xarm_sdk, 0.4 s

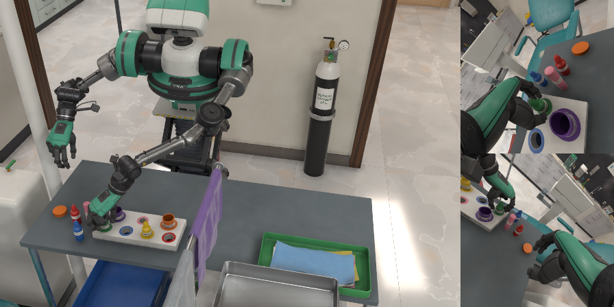R 492 -288 160, 0 0 -100, 100 0 0, 40, tips 15 19 125, 24 74 125, 6 75 125, -10 40 66, -21 39 59. L 650 -106 52, 1 1 -100, -67 74 0, 33, tips 16 -22 124, 23 -71 125, 6 -70 126, -10 -42 58, -22 -41 53. Base. Camera 1621 497 1115, -79 -16 -59, -20 98 1
right.set_servo_cartesian([491.7, -287.5, 160.0, 179.9, 0.2, 90.0])
right.set_gripper_position(356)
right.move_thumb(15.2, 19.3, 124.5)
right.move_index(23.7, 74.3, 125.5)
right.move_middle(6.3, 74.7, 125.2)
right.move_ring(-10.0, 40.3, 65.7)
right.move_little(-20.8, 39.2, 59.5)
left.set_servo_cartesian([650.2, -106.2, 52.2, -179.9, 0.6, -138.0])
left.set_gripper_position(294)
left.move_thumb(15.8, -22.4, 124.5)
left.move_index(23.3, -71.1, 125.2)
left.move_middle(5.8, -70.1, 125.6)
left.move_ring(-10.2, -41.8, 58.4)
left.move_little(-22.2, -40.6, 53.0)
base.move(0.0, 0.0, 0.0)

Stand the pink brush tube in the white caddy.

right.set_servo_cartesian([491.7, -287.4, 159.9, 179.9, 0.2, 90.0])
right.set_gripper_position(352)
right.move_thumb(15.1, 19.3, 124.5)
right.move_index(23.7, 75.1, 125.5)
right.move_middle(6.3, 74.6, 125.3)
right.move_ring(-10.1, 41.0, 66.1)
right.move_little(-20.6, 38.8, 59.7)
left.set_servo_cartesian([650.4, -106.4, 58.8, -179.9, 0.6, -138.0])
left.set_gripper_position(299)
left.move_thumb(15.0, -21.7, 124.5)
left.move_index(23.3, -71.0, 125.9)
left.move_middle(5.8, -71.1, 125.6)
left.move_ring(-10.3, -40.6, 63.8)
left.move_little(-21.5, -39.3, 58.5)
base.move(0.0, -0.1, 0.0)
